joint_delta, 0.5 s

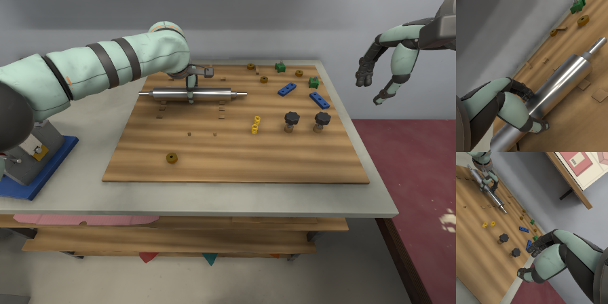R joints 114 89 -68 122 115 -94 84, 518 -227 204, 0 -1 -100, 100 10 0, 34, tips 13 16 104, 17 62 105, 4 63 106. L joints 105 39 -82 62 87 -69 72, 745 102 30, 0 0 -100, -100 1 0, 46, tips 12 -9 105, 18 -68 105, 3 -68 105. Torso joints 125. Base. Head 0 34. Camera 234 -1 400, 62 0 -78, 0 -100 0

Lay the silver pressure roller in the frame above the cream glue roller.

Rt500500500i500500500m500500500 L500500500501500500500486t500493500i500505500m500509500 B500500500
